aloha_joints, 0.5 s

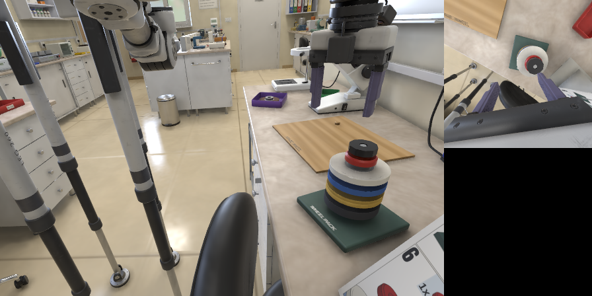R joints 110 110 -88 95 110 -89 141, 500 -454 996, 1 -1 -100, 42 -91 1, 80. Torso joints 602. Base. Camera 176 -765 1140, 26 84 -47, 94 -34 -8
[1.917, 1.924, -1.541, 1.656, 1.920, -1.559, 2.454, 0.72, 0.602, 0.000, 0.000, 0.000]

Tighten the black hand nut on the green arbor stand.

[1.996, 1.892, -1.452, 1.799, 1.911, -1.605, 2.538, 0.72, 0.601, 0.000, 0.000, 0.000]
